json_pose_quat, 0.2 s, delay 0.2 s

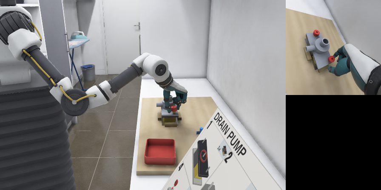R 556 -356 987, 0 0 -100, 96 27 0, 17, tips 14 26 124, 14 73 126, 6 43 74, -10 40 66, -22 39 59. Base. Camera 79 -1205 1390, 35 87 -33, 92 -38 -3
{"arm": {"position": [0.556, -0.356, 0.987], "rotation": [0.001, 0.603, 0.797, 0.001], "gripper": 0.017, "thumb": [0.014, 0.026, 0.124], "index": [0.014, 0.073, 0.126], "middle": [0.006, 0.043, 0.074], "ring": [-0.010, 0.040, 0.066], "little": [-0.022, 0.039, 0.059]}, "base": [0.000, 0.000, 0.000]}

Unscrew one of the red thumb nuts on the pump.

{"arm": {"position": [0.579, -0.343, 0.987], "rotation": [-0.002, 0.603, 0.798, -0.001], "gripper": 0.016, "thumb": [0.015, 0.026, 0.125], "index": [0.015, 0.068, 0.125]}}
